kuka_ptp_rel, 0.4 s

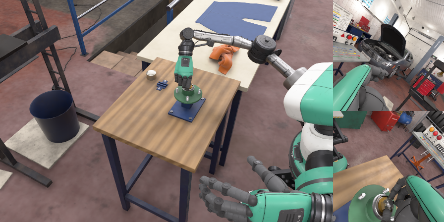R joints 125 44 -98 61 136 -94 -77, 594 -238 977, 0 0 -100, -15 99 0, 11, tips 17 27 106, 18 63 108, 7 44 74, -10 40 65, -21 39 59. L joints 67 77 29 115 82 -88 91, 401 382 1322, 73 -64 -25, -68 -71 -17, 96, tips 15 12 123, 21 -106 124, 4 -106 125, -13 -107 122, -28 -104 102. Torso joints 131. Base. Camera 440 675 1763, 19 -68 -71, -97 -25 -1

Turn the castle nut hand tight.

R: PTP_REL {A1 8.52, A2 13.54, A3 -6.21, A4 24.20, A5 -14.94, A6 24.16, A7 44.28}
R: GRIP(0.0)
R: SET_thumb({thumb_x 2.1, thumb_y 15.0, thumb_z -7.8})
R: SET_index({index_x 4.0, index_y -14.3, index_z -9.0})
R: SET_middle({middle_x 0.0, middle_y 0.3, middle_z -4.8})
R: SET_ring({ring_x 0.1, ring_y 0.0, ring_z -5.1})
R: SET_little({little_x 1.1, little_y 1.0, little_z -3.2})
L: PTP_REL {A1 -0.06, A2 -0.29, A3 0.25, A4 -0.01, A5 -0.14, A6 -0.25, A7 -0.15}
